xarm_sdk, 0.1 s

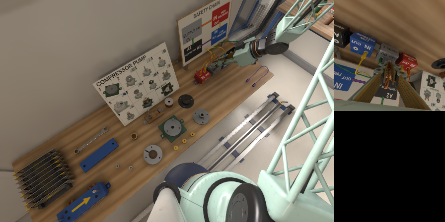R 756 224 94, 8 61 -79, -99 12 0, 12. Base. Camera 34 234 840, 37 17 -92, 41 -91 0
arm.set_servo_cartesian([756.2, 223.7, 93.6, -179.9, 38.1, -96.9])
arm.set_gripper_position(58)
base.move(0.0, 0.0, 0.0)

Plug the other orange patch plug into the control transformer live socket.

arm.set_servo_cartesian([756.2, 223.7, 90.2, -180.0, 38.0, -96.9])
arm.set_gripper_position(1)
